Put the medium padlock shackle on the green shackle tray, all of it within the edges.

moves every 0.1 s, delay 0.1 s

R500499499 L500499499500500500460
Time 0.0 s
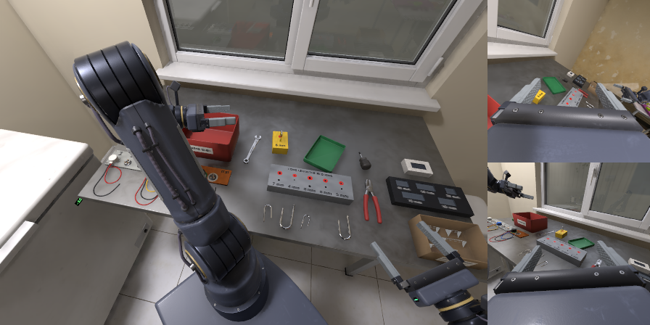C552 R586621292469507595592478532110e595544210 L488602377598507518519463409110e453541318

L505503503501502502460
L513510510503505506460
L522518518505509509500
L528526525506511511464
L531531528507511512500
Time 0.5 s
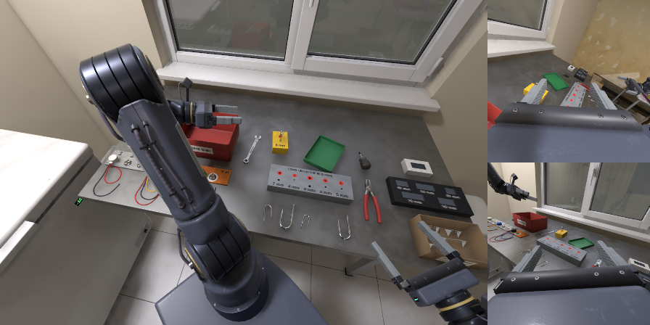C552 R586621293469507595592479532110e595543210 L495608383598515509513470406079e452544322

L530532528507510512500
L530534528507510513500
L530535528507509513500
L530537528508508514500
L529537527509508514500
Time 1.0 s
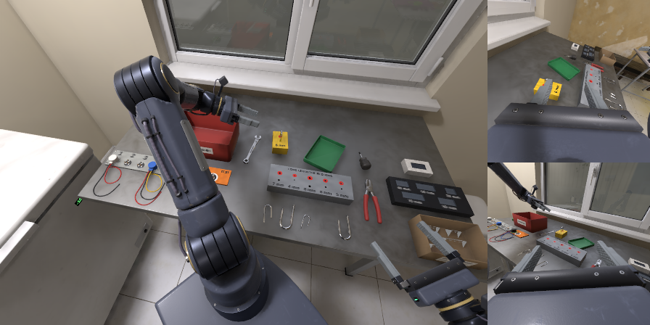C552 R586621292469507595592479532110e595543210 L511626398593537494500483401064e452556338

L527537525509507515500
L525536523509505516500
L522531519509504515500
L518525515508503513500
L511514508505502508500
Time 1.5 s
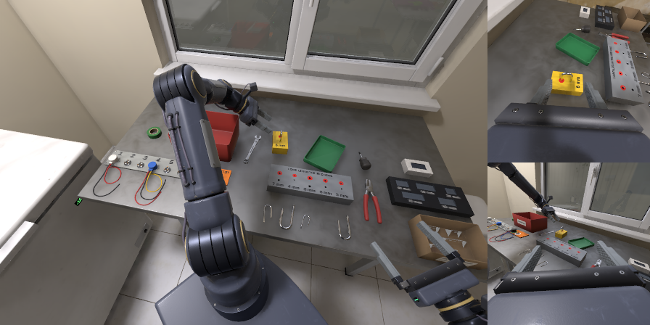C552 R586621292469507595592479532110e594543210 L525645411579561491491497400064e462566351

L505506503503501504500
hold
hold
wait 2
L499498498
L499498497
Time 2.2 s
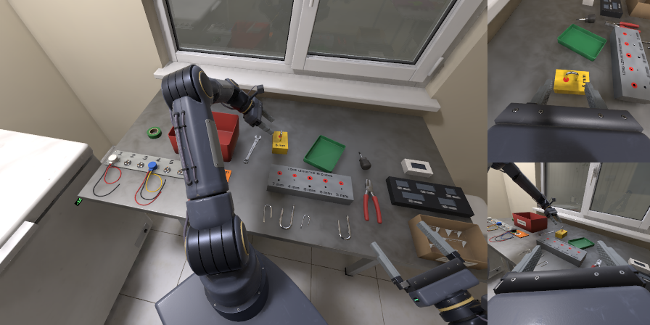C552 R586621292469507595592479532110e594543210 L527648412575565492490500401064e466567353

L499498497
hold
hold
L501500499
L506506496
L512513494
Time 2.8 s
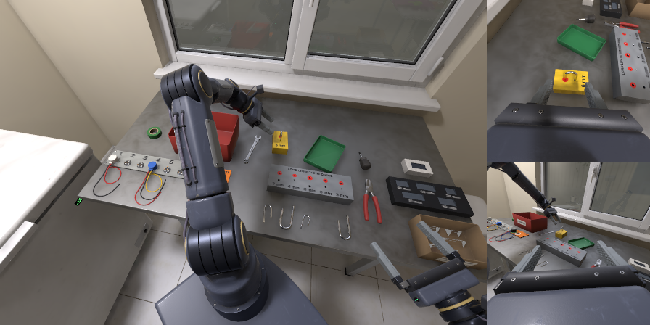C552 R586621292469507595592479532110e595543210 L527648412575565493490500401064e466567352

L517519493
L518521494500499500500
L516518496
L511512498e501510506
L506506498
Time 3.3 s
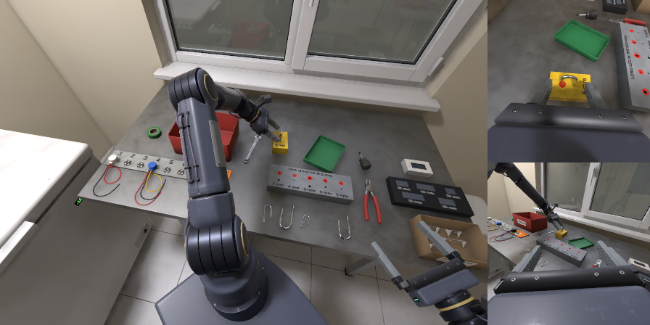C552 R586621292469507595592479532110e594543210 L534657410576565493491500400064e468571355

hold
L500499499
hold
L500499499500500500460
L500499499500500500460
L500499499500500500460
hold
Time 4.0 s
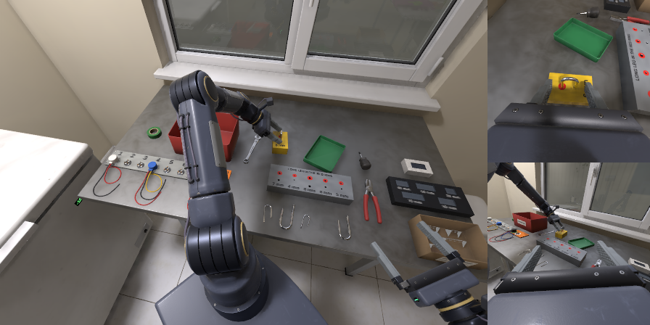C552 R586621292469507595592479532110e594543210 L536659410575565493491500400064e468572356

hold
L499498499500500500460
L499498499500500500461
hold
L500498499
L500493499
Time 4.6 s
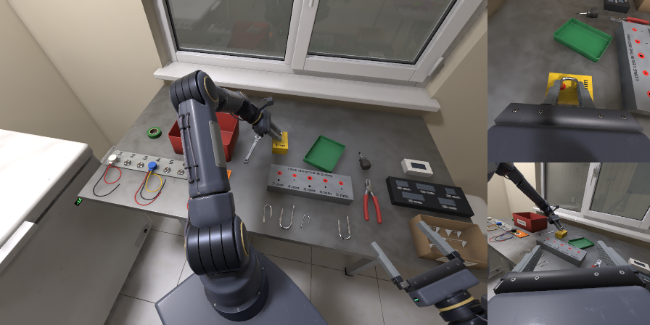C552 R586621292469507595592479532110e594543210 L536659409575565493491500400033e468573356

L499487499
L499480499
L499476499
L499477499
L499481499
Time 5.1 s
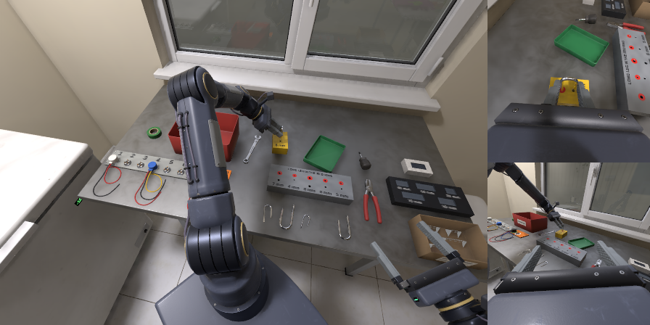C552 R586621292469507595592479532110e594543210 L536652409576565493491500400033e468568354

L501488498
L501495499
L500499499
hold
L500498498501500500500
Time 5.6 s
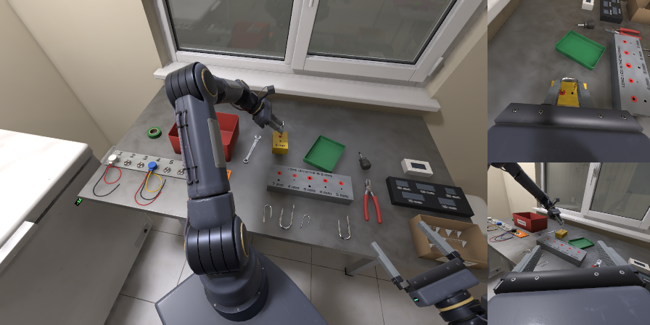C552 R586621292469507595592479532110e594543210 L536647410575565493491500400033e468566352

L504497497505502503500
L508495496510505508500
L512495495513507511500
L514495495514507512500
L515496494515507512500
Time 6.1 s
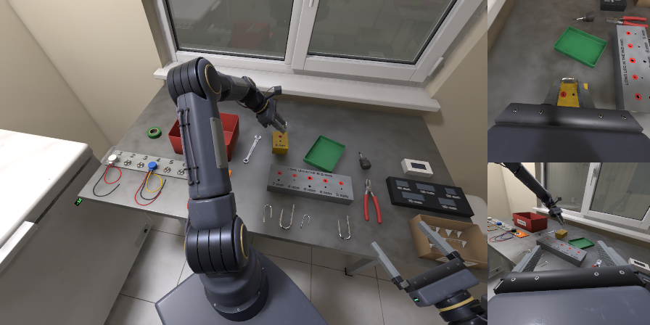C552 R586621292469507595592479532110e594543210 L539646409569573497484510402033e472561350

L515496494514508512500
L516497493514508512500
L517498492513509512500
L518498492513509512500
L518500493513509512500
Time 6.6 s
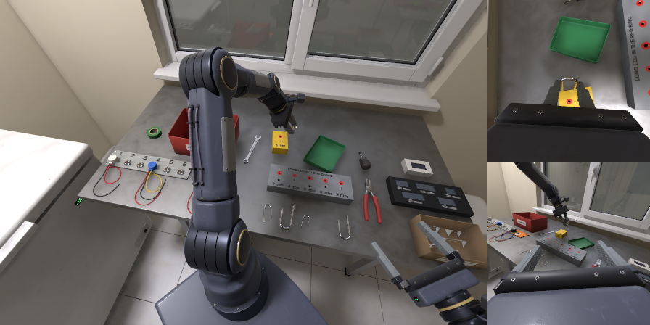C552 R586621292469507595592479532110e594543210 L548645406552585508466529411033e481554344

L518501493513510512500
L519502492513510513500
L520503491512510513500
L520504491511510513500
L520505492511511513500
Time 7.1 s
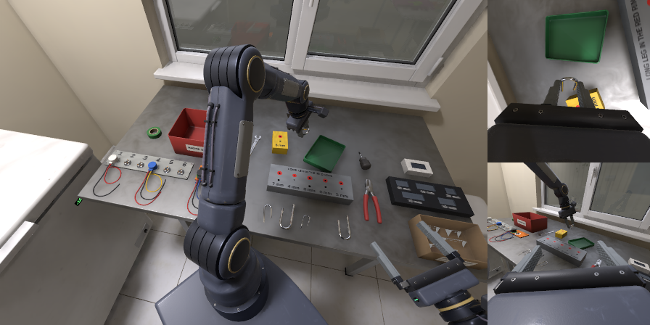C552 R585621292469507595592479532110e594543210 L558646402534592521444538426033e494550340

L519506493511511512500
L519507492511512512500
L519508492511512513500
L519509492511512513500
R499500499 L518511493510512513500
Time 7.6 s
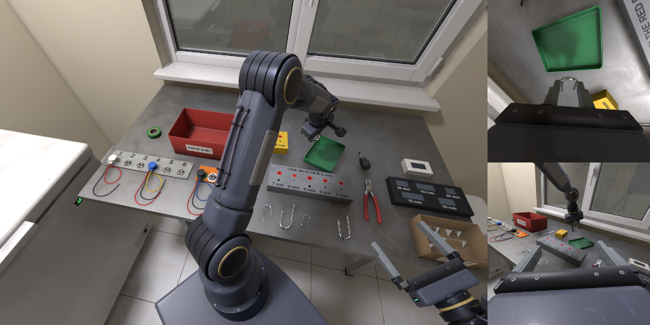C552 R585621292469507595592479532110e594543210 L568650398518592533422534448033e510551334

L516512493510512513500
L515513494509512514500e531512490
L514513494509512513500e529513490
L512515495509512513500e528514489
L510515495509512513500
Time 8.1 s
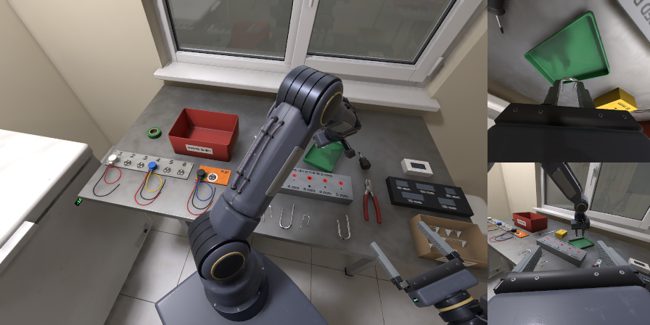C552 R585621292469507595592479532110e594543210 L577657395505588546406520472033e527556329

L509516496508512513500
L506516497506510511500
L503515498505508508500
L501513499503505504500
L499511499
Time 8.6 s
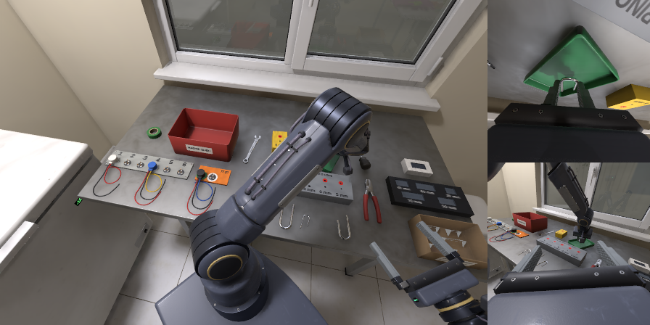C552 R585621292469507595592479532110e594543210 L581666394497582557400501493033e539563323

L499507499
hold
hold
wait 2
L499499500
L499499501
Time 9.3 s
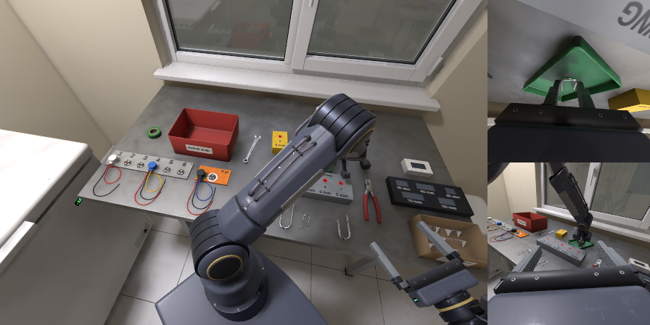C552 R585621292469507595592479532110e594543210 L581669394497581558400500495033e541565323

hold
hold
hold
L499499500500500500521
hold
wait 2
